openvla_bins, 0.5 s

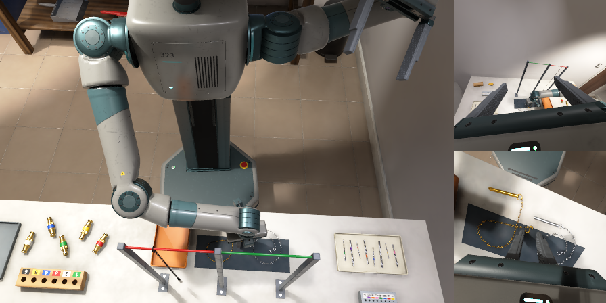R 61 327 1226, 0 47 88, 98 -16 9, 32. L 305 -183 691, -35 94 5, -90 -32 -29, 128. Camera 1247, 0 -48 -88

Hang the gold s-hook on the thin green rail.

132 128 126 128 128 128 64 128 128 128 128 128 128 255
